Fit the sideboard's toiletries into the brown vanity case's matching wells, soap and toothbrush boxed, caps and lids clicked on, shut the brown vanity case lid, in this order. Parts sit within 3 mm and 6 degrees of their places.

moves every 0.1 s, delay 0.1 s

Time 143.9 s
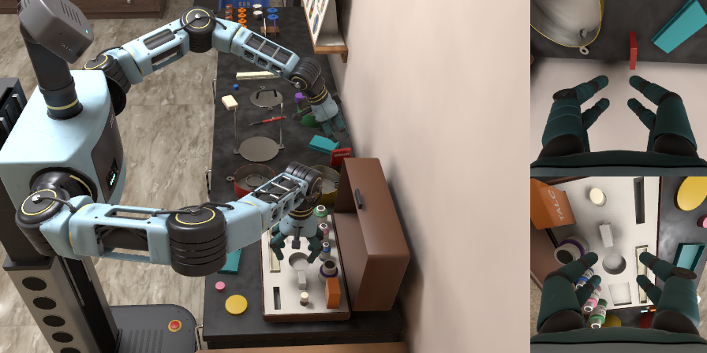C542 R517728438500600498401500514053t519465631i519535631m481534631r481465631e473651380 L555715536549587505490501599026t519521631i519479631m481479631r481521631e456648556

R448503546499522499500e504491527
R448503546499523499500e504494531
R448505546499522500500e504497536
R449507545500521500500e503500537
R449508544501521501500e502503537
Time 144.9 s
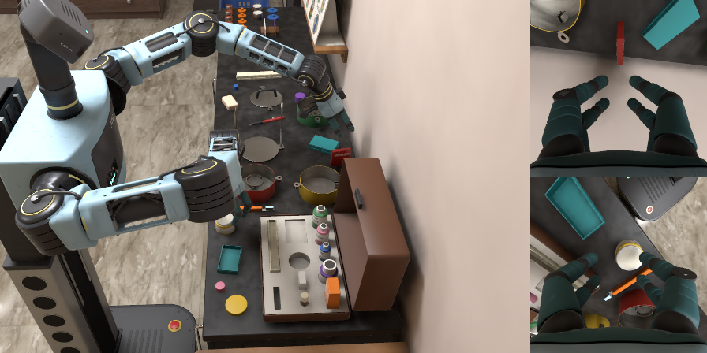C542 R477734474500600498424502565053t519465631i519535631m481535631r481465631e474649405 L558716542550586509483500598026t519521631i519479631m481479631r481521631e458650554

hold
hold
hold
hold
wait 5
R500504498500501500500
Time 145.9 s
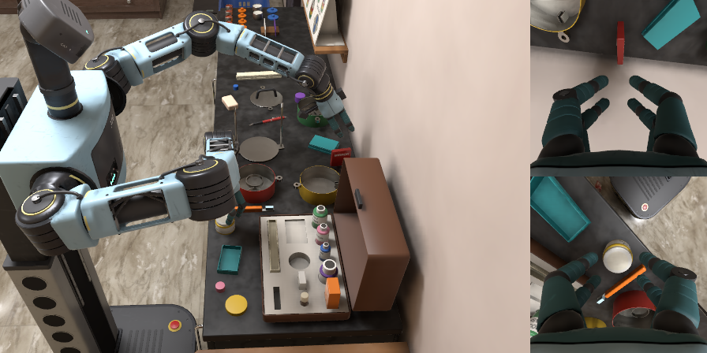C542 R474736477500600500426500567053t519465631i519535631m481535631r481465631e474650407 L558716542550586509483500598026t519521631i519479631m481479631r481521631e458650554

R500508497
R500514497500501499500
R499516497
R499514498
R499509498
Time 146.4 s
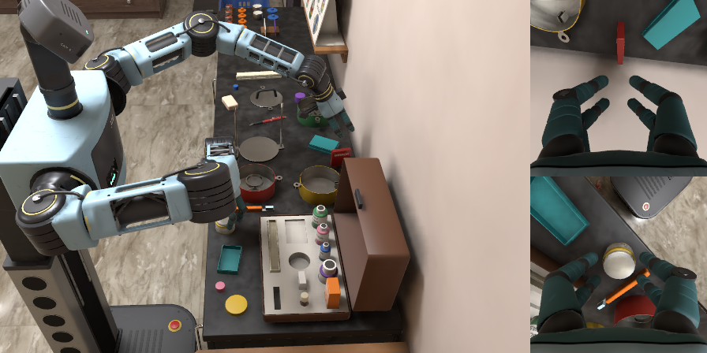C542 R475741476500600500426500568053t519465631i519535631m481534631r481465631e475652407 L558716542550586509483500598026t519521631i519479631m481479631r481521631e458650554

R499504499
hold
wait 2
Rt500512500i500488500m500488500r500512500
hold
R499500499t500512500i500488500m500488500r500512500
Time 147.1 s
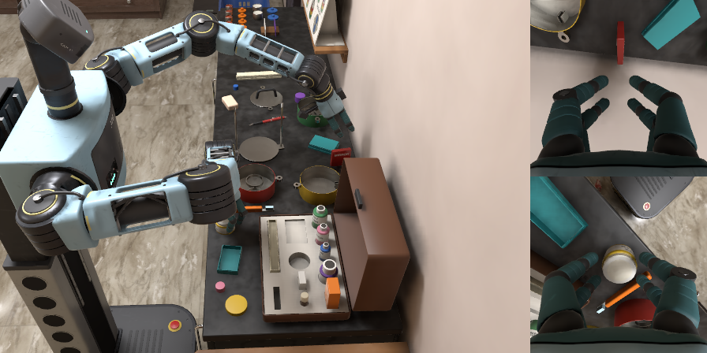C542 R475743476500600500426501568049t519468631i519533631m481533631r481467631e475653408 L558716542550586509483500598026t519521631i519479631m481479631r481521631e458650554

Rt500502500i500497500m500497500r500503500
Rt500505498i500493498m500492498r500507498
hold
Rt500507498i500491498m500491497r500508498
Ri500491498m500490497r500508498
Rt500507499i500490498m500489497r500510498
R499499499t500508498i500489497m500488497r500511497
R500495498501501500500t500509498i500488497m500487497r500512497
R502489497501502500500t500510497i500486496m500485496r500513496
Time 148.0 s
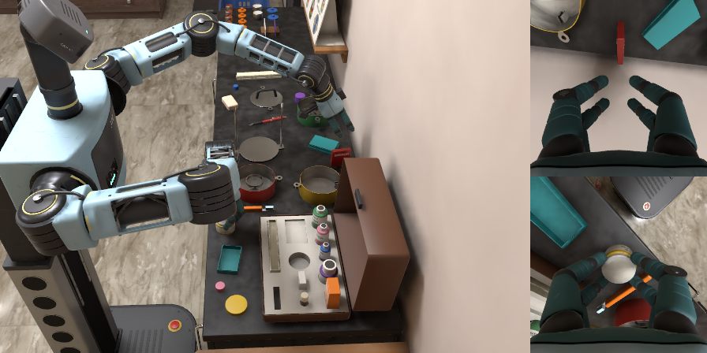C542 R475743476500600500426501568029t519478631i519523631m481523631r481478631e475653408 L558716542550586509483500598026t519521631i519479631m481479631r481521631e458650554

R509479492500505500500i500485495m500484495r500514495
R518472486500508500500t500511497i500484495m500483494r500515495e500485483
R529470478500513500500t499512496i500482494m500482493r500517494e499482477
R537472472500517500500i500481494m500481493r500518494
R541478469500520500500t499513496i500480493m500480493r500519494
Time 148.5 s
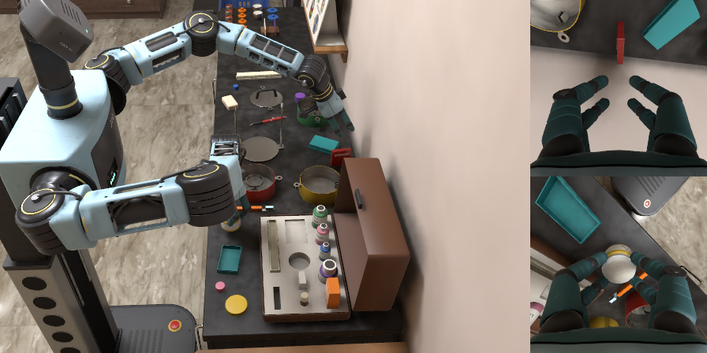C542 R480735472500600500432500574028t519478630i519523630m481522631r481478630e475649402 L558716542550586509483500598026t519521631i519479631m481479631r481521631e458649554

R542483469500521500500t500514496i500479493m500478492r500520493
R541488470500522500500t500515495i500478492m500477491r500521492
R541490470500522500500i500477491r500522491
R541493469500522500500m500476491
R542495469500522500500e499501489
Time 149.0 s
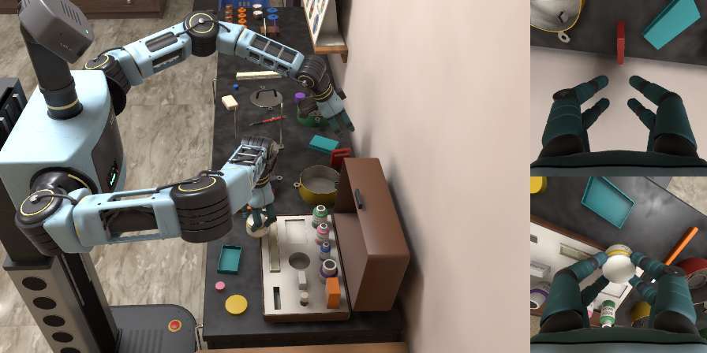C542 R498727460500600501458499591027t519479630i519522630m481522631r481479630e474647391 L558716542550586509483500598026t519521631i519479631m481479631r481521631e458650554

R543500468500522500500
R544504467500521499500
R540511470499518499500
R533516475499513499500
R521517484500508499500
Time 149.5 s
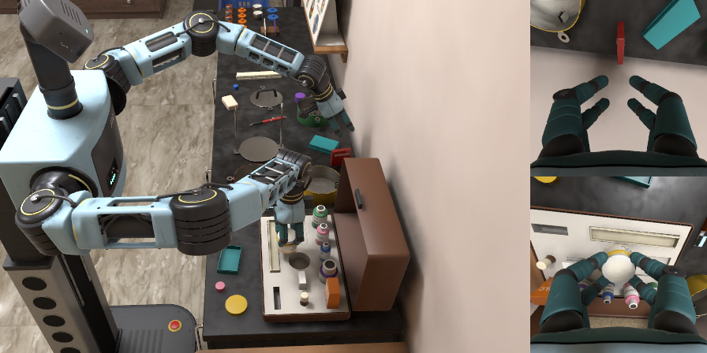C542 R517728447499600501488499599027t519479630i519522630m481522631r481479630e474649387 L558716542550586509483500598026t519521631i519479631m481479631r481521631e458649554

R510513492500504499500
R503507497
R500503499
R499501499
hold
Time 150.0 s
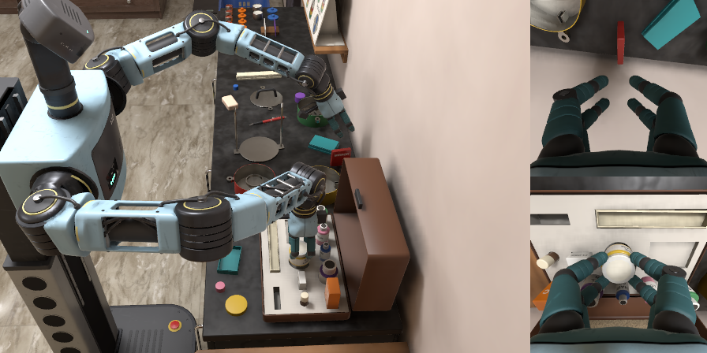C542 R523733443500600500496500600027t519479630i519522630m481522631r481479630e475653387 L558716542550586509483500598026t519521631i519479631m481479631r481521631e458649554

hold
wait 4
R499501499
R500502499501500501500
R500505499
R499507499
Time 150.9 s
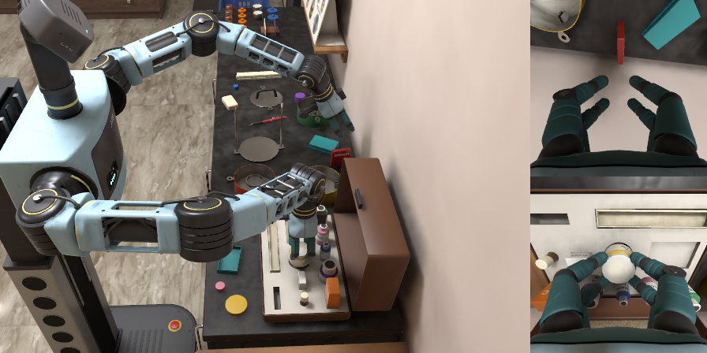C542 R523734443500600501495499600027t519479630i519522630m481522631r481479630e475654387 L558716542550586509483500598026t519521631i519479631m481479631r481521631e458649554

R498511500
R498514500
R499514499
R499511499
R499507499
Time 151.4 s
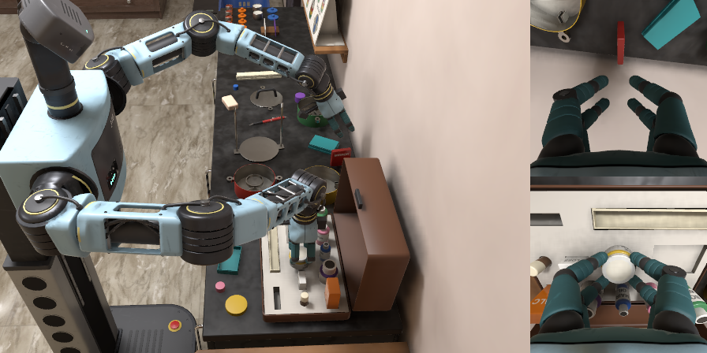C542 R523739443499600501496499600027t519479630i519522630m481522631r481479630e475657388 L558716542550586509483500598026t519521631i519479631m481479631r481521631e458649554

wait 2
Rt499515495i501477491m501477491r501522492
Ri501477491m501477491r501522492
Ri501477491m501477491r501522492
Ri501477491m501477491r501522492
Rt499511497i501482494m501482494r501517494
Rt500504499i500494498m500494498r500506498
Rt500499500i500501500m500501500r500499500
Rt500497500i500503500m500503500r500497500
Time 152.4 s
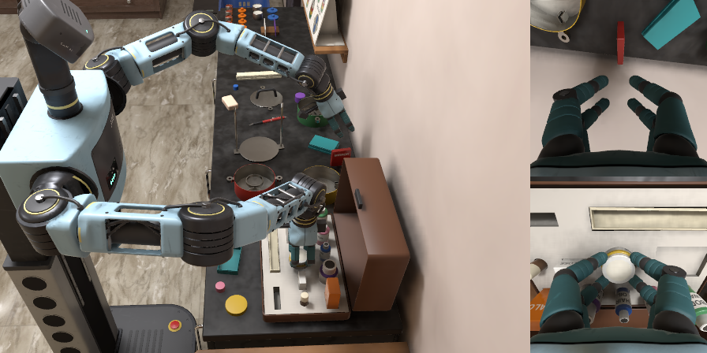C542 R523741443499600501496499600029t519478631i519523631m481523631r481478631e475658389 L558716542550586509483500598026t519521631i519479631m481479631r481521631e458649554

Rt500495500i500504500m500504500r500495500
Rt500482500i500517500m500517500r500482500
Rt500483500i500518500m500517500r500482500
Rt500489500i500512500m500512500r500488500
Ri500504500
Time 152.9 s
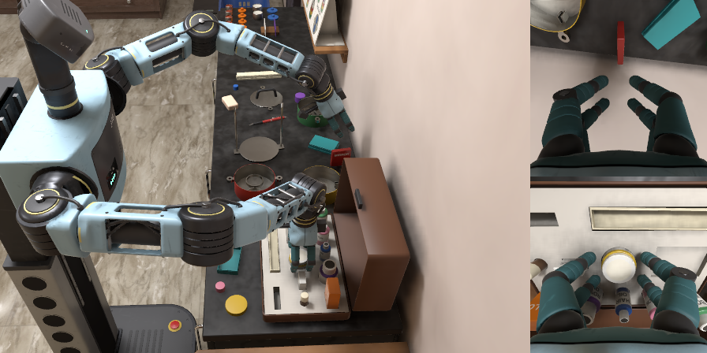C542 R523741443499600501496499600061t519461631i519539631m481538631r481462631e475658389 L558716542550586509483500598026t519521631i519479631m481479631r481521631e458649554

Rm500501500
R498499499 L499500500
R497494499e500496501 L499506500500499500500
R493488499e499489498 L500515501
R481479499500502500500 L501527502
R467472500500503500500 L501534503500499500500
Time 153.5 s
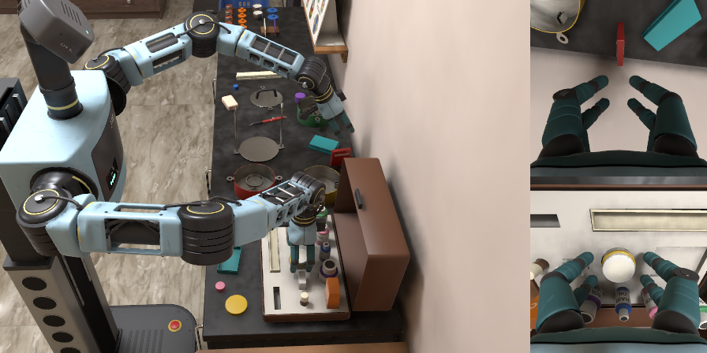C542 R522739443499600501495499600064t519460631i519540631m481540631r481460631e475656388 L558718542549587509482500598026t519521631i519479631m481479631r481521631e458651554

R452469501500505500500 L500531502
R441468503500506500500e489470477 L499522501
R435470505499507500500e488470481 L499511500500500500500
R432472506499507501500e488471487
R433475507499507501500
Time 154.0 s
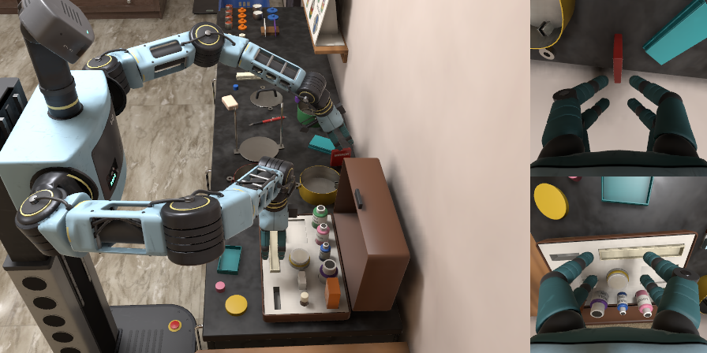C542 R503727444501600501502499600064t519460631i519540631m481540631r481460631e471644379 L559729543549587509481500598026t519521631i519479631m481479631r481521631e460656552

R436478508499506501500
R449483507
R463488505500502501500
R479494502500501501500
R490497501
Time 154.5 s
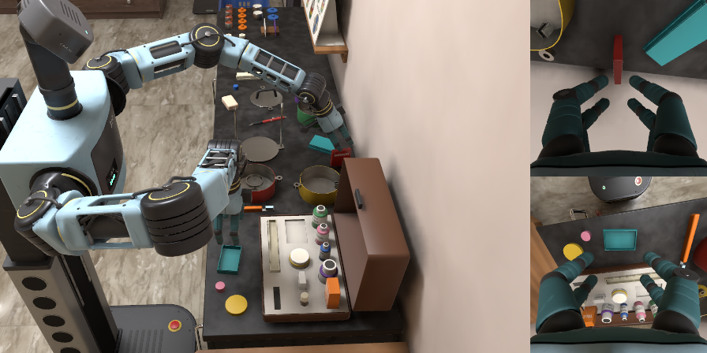C542 R480718447501600500510500600064t519460631i519540631m481540631r481460631e467635376 L559730543549587509481500598026t519521631i519479631m481479631r481521631e461657551

hold
hold
hold
hold
L498506499
L497513499501501500500
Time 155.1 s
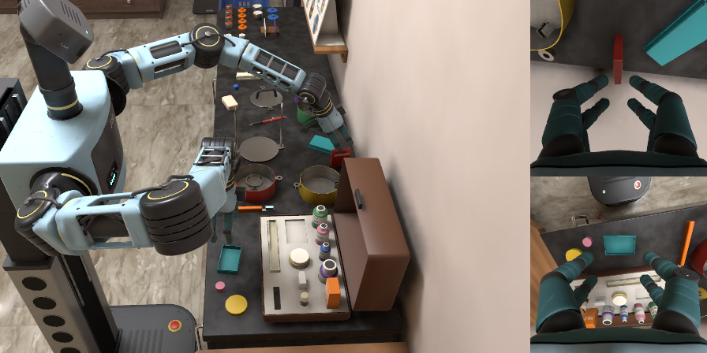C542 R477718447500600500511500599064t519460631i519540631m481540631r481460631e467635376 L559730543549587509481500598026t519521631i519479631m481479631r481521631e461657551

L497523499
L497527499
L498525499
L498517499
L499508499
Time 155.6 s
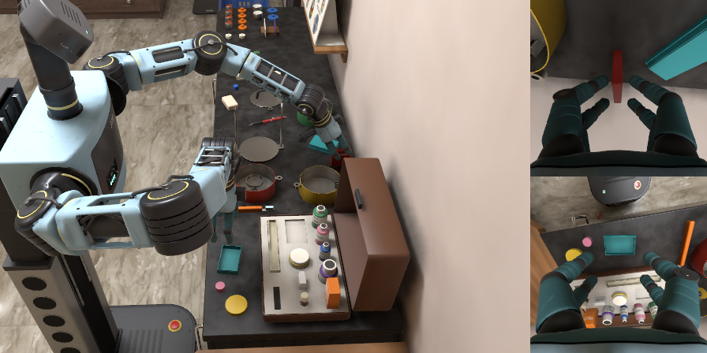C542 R477718447500600500511500599064t519460631i519540631m481540631r481460631e467635376 L559739543549587509482499598026t519521631i519479631m481479631r481521631e462661550

L498503499
hold
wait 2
R497496497500498500500t499494500i500506500m500506500r500494500 Lt500494500i500505500m500505500r500495500
R495492495500494500500t499484500i500516500m500516500r500484500
R492485492500489500500e494493490 Lt500494500i500505500m500505500r500495500
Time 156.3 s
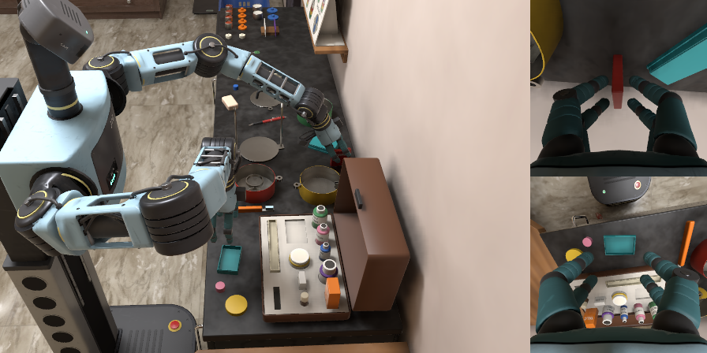C542 R477718447500600500510500599066t519458631i519541631m481541631r481459631e467635376 L559741543549587509482499598024t519520631i519480631m481480631r481521631e462663549

R490481489500484500500t500491500e492493488 Lt500494500i500505500m500505500r500495500
R488478488500480500500e490493485 Lt500494500i500505500m500505500r500495500
R488478488500478501500e490495484 Lt500494500i500505500m500505500r500495500
R488478488500478501500 Lt500499500i500501500m500505500r500495500
R489479488500480501500 L499498499t500496498i500505498m500504498r500496498
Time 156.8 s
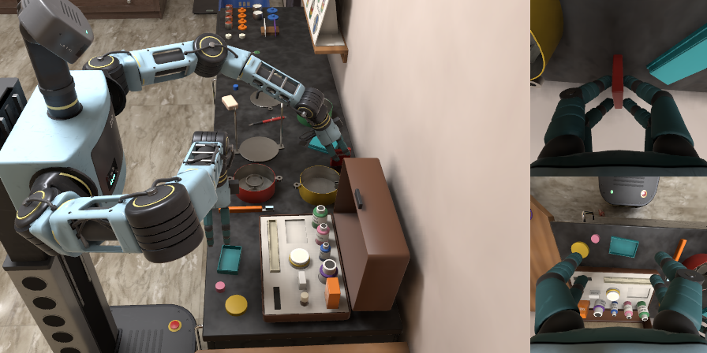C542 R474710443500600500487500599095t518444631i519556631m481555631r481445631e464632371 L559741543549587509482499598010t519512632i519486632m481486631r481513631e462663549

R491482490500484500500 L497494499500501500500t500490495i500515493m500513494r500487494
R492486493500489500500 L493487498500502500500t500484492i500523488m500521489r500479489
R495492496 L483476495500504500500t500483492i500525487m500524488r500477488
L472466491500507500500t500484492e479478530
R498499499499499500500 L462460483500511500500e470474536
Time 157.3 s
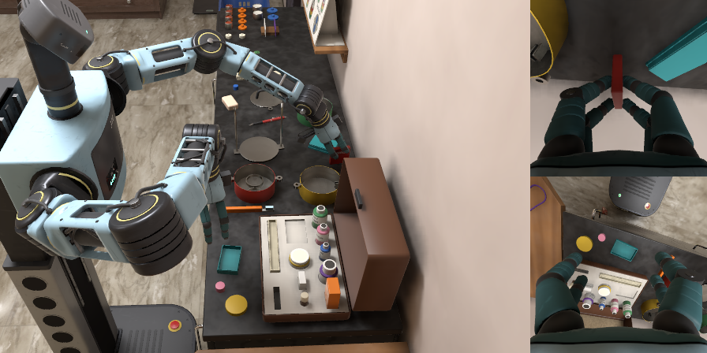C542 R470703439500600501466499594095t518444631i519556631m481556631r481444631e460631365 L557738542549587508484499599007t519510631i519487631m481488631r481511631e460660552

L456458476500514500500e469476534
L455461466499517500500e472478527
L457467458499519500500
L461473450500522500500
L464478446500523500500
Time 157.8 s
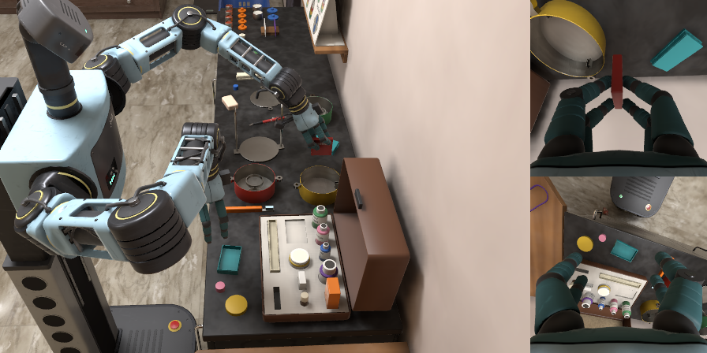C542 R470703439500600500465500594095t518444631i519556631m481556631r481444631e460630365 L540722532550586498504500600007t519510631i519487631m481488631r481511631e448649566

L468483443500524501500
L470487443500525501500
L474490442500525501500e507494492
L476493443499525500500e510493489
L479495443499525500500e514494485
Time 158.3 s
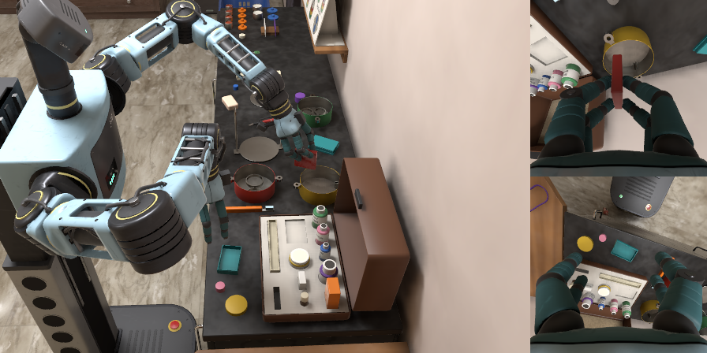C542 R470703439500600500465500594095t518444631i519556631m481556631r481444631e460631365 L527715508547586482538499593007t519510631i519487631m481488631r481511631e446647567

L480497443499525500500e516498484
L482499444500525501500
L483500444500525501500
L485502443500524500500
L486503442499524500500
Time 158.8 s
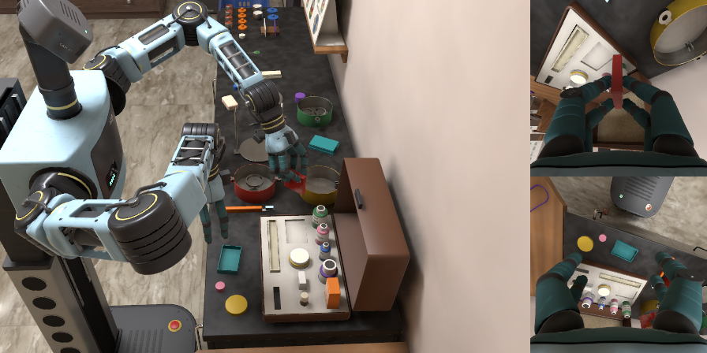C542 R470703439500600500465500594095t518444631i519556631m481556631r481444631e460631365 L520713484537587467568499573007t519510631i519487631m481488631r481511631e453645560

L486504440499524500500
L486505440499525500500
L487508438500524500500
L487510436500524500500e523513455
L488512434499523500500
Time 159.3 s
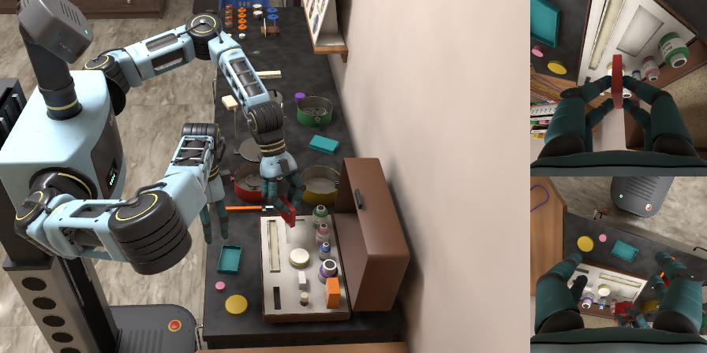C542 R470703439500600500465500594095t518444631i519556631m481556631r481444631e460631366 L514716458522587456590500545007t519510631i519487631m481488631r481511631e463649546

L488513433499522499500
L490516434499519499500
L490519436499517499500
L492524443499514500500
L493526452499511499500t500485493i500525487m500523488
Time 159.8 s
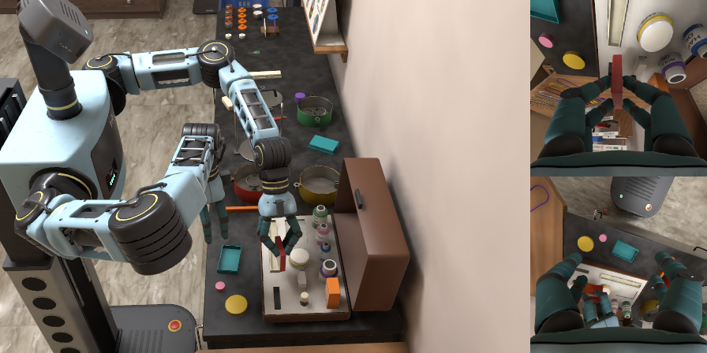C542 R470703439500600500465500594095t518444631i519556631m481556631r481444631e460630366 L510722430507587451599500515007t519510631i519487631m481488631r481511631e471657523

L496523468500507499500
L497517483
L499509494500501499500
hold
hold
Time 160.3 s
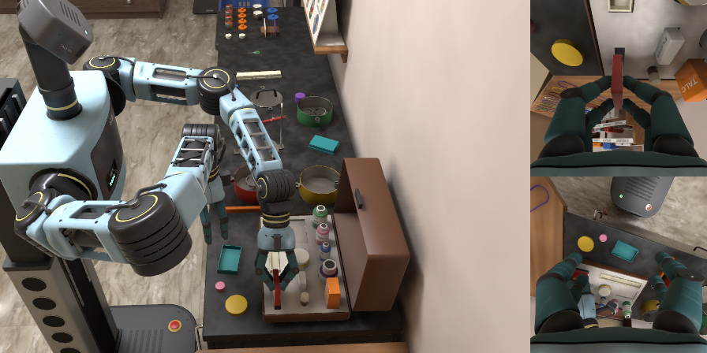C542 R470703439500600500465500594095t518444631i519556631m481556631r481444631e460630365 L508731416502587450600500504007t519510631i519487631m481488631r481511631e471665509

hold
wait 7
R499499502 L499500502
R498499503
hold
hold
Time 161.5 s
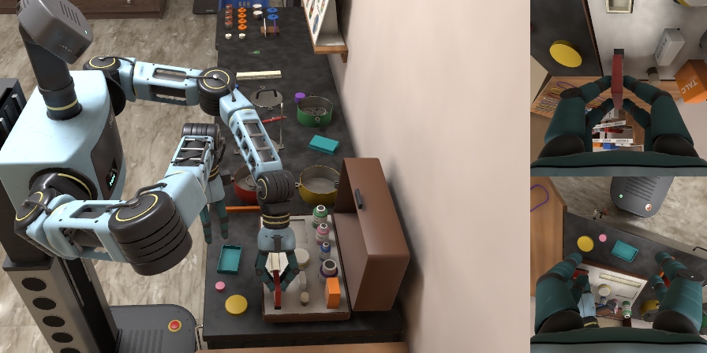C542 R470703439500600500465500594095t518444631i519556631m481556631r481444631e460630366 L508731416502587450600499504007t519510631i519487631m481488631r481511631e471665509

hold
hold
L500500501500502501500
L500501501500504501500
L500502500
L499502500
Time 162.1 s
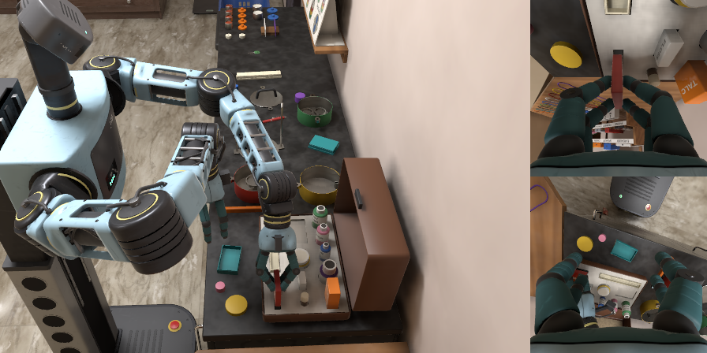C542 R470703439500600500465500594095t518444631i519556631m481556631r481444631e460630366 L508732416501587450600500502007t519510631i519487631m481488631r481511631e471666509

L499504500
L499506501
L499511501
L499515501
L499515501
